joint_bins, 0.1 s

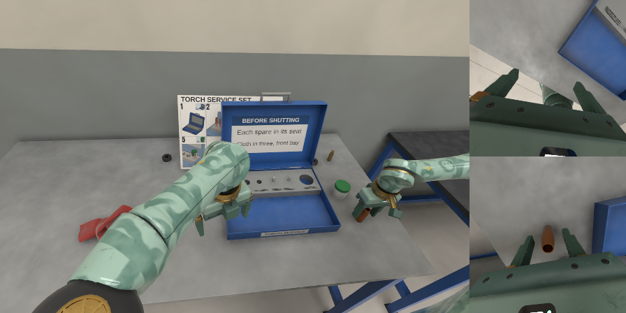R joints 82 63 -93 126 -137 96 -125, 385 -267 45, 0 -1 -100, 34 94 0, 56. L joints 122 45 -114 105 132 -94 83, 491 226 189, 0 0 -100, 0 -100 0, 110. Torso joints 288. Base. Camera 230 355 688, 63 -36 -69, -45 -89 5

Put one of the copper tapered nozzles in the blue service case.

128 128 128 128 128 128 128 42 128 128 128 128 128 128 128 255 128 128 128 128
